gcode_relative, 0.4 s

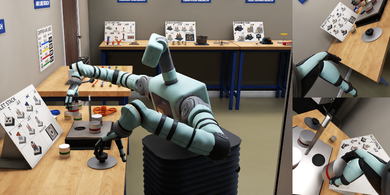R 500 -341 156, 0 -1 -100, 70 71 0, 49, tips 13 7 105, 18 68 105, 3 68 105. L 515 325 173, 0 0 -100, -68 73 0, 81, tips 13 10 103, 18 -89 104, 3 -90 105. Base. Camera 848 1360 707, -39 -87 -28, -91 41 0

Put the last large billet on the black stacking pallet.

T1 G91 G1 X-13.4 Y54.3 Z-33.6 A-0.1 B0.1 C8.1 S33.9
